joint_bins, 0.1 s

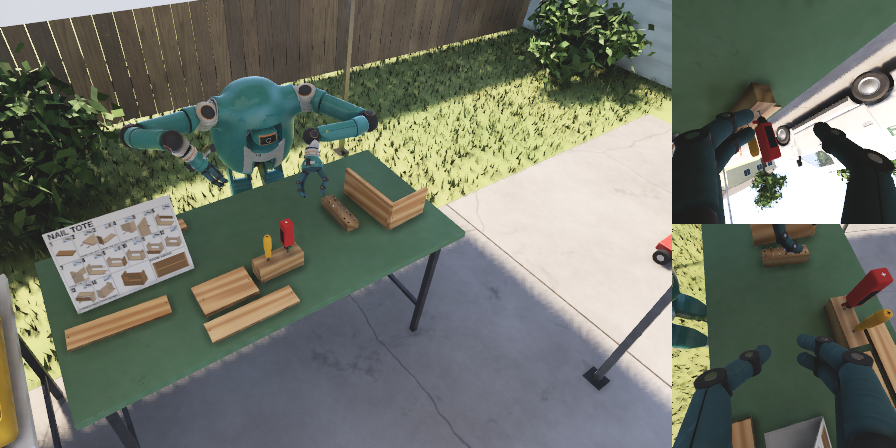R joints 69 92 -24 101 127 -84 36, 466 -275 299, 10 60 -79, 100 -5 9, 28, tips 0 -23 146, 12 22 147, -12 22 147. L joints 92 60 -63 126 42 -74 -48, 559 61 201, 73 -27 -63, 59 71 38, 65, tips 0 42 145, 12 -41 147, -12 -41 147. Torso joints 424. Base. Camera 1858 -517 1359, -65 34 -68, 43 90 5

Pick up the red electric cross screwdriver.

128 128 128 128 128 128 128 56 128 128 128 128 128 128 128 128 128 132 123 122 126 122 125 119 133 128 128 128 128 128 128 128 128 128 128 128 128 128
